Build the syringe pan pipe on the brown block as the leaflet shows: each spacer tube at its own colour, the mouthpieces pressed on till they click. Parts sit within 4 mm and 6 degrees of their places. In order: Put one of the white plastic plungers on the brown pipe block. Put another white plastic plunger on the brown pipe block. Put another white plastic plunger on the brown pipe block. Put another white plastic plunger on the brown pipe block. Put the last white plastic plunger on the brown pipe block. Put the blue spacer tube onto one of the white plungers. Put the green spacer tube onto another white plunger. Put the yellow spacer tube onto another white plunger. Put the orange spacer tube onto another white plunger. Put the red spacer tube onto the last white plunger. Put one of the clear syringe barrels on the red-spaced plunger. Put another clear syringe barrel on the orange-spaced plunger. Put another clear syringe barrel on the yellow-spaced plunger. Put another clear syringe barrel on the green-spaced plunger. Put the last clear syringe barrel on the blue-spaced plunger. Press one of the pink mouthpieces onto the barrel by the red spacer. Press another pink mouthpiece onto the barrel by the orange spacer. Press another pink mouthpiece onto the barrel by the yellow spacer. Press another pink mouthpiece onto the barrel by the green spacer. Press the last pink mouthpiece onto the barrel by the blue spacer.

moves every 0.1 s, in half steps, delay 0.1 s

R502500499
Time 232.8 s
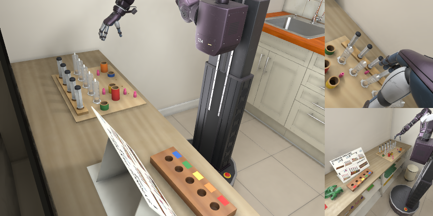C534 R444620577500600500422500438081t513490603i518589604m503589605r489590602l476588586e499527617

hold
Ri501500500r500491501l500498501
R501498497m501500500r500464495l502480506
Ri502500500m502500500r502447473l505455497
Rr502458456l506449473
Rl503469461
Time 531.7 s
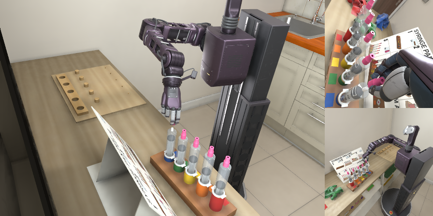C534 R517638432500600500502500400009t512527604i519549605m505549605r491536547l482535543e494591519

hold
hold
R503508503499500504500t502517494i499494498m500490495
R503518503499500509500t502518494i499493498
R503522503m500489495
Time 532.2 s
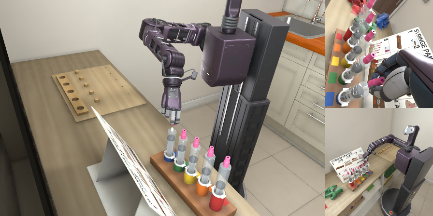C534 R517640433497600499501499400009t512528604i520549605m505549605r491536547l482535543e494591519

R503520501e497522497
R501520502501500502500t502518493e496524499
R500518500e496526499
R502516499
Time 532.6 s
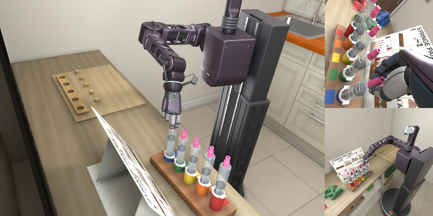C534 R517643433496600499502499400009t512528604i520549605m506550605r491536547l482535543e493594519

R502518499
R500518500
R501518502e497524499
Re497522499
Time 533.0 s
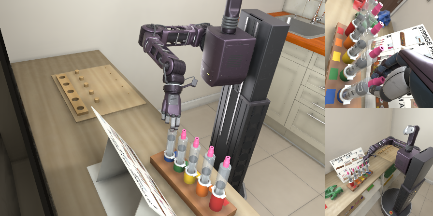C534 R517646433495600499502499400009t512528604i520549605m506550605r491536547l482535543e493598519

hold
hold
hold
Rt502513496i499495498m499491496
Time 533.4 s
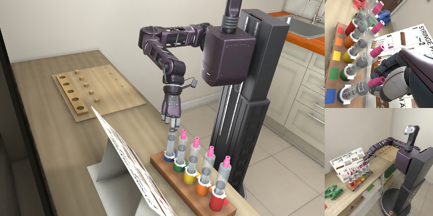C534 R517646433495600499502499400009t512528604i520549605m506550605r491536547l482535543e492599519

R500506500t501505499i500498500m500497499
R500504500t500499500i500501500m500501500
R502500499t500497500i500503500m500503500
R502486499t500495500i500505500m500505500
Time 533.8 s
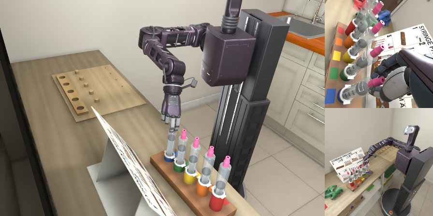C534 R517646433495600499502499400012t512526604i520550605m506551605r491536547l482535543e492599519

R503468501t500492500i500510500m500510500r500500503l500499503
R504442505t500494500i500508500m500508500r500499503
R512428515r500498505l501498505
R531436540t501492500i500509500m500508500r500499503l500500503e496452525
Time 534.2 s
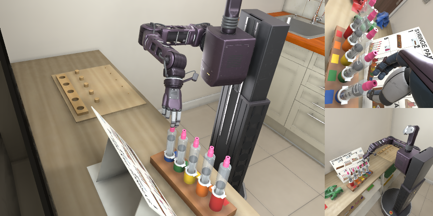C534 R517637433495600499501499400028t512519604i520559605m506560605r491535550l481534545e493596519

R550456565l500500503e493440541
R563482582r500500502e493438547
R564500586t500498500m499502500l501499502e492456543
R560508579r500500502l501500501e491476535
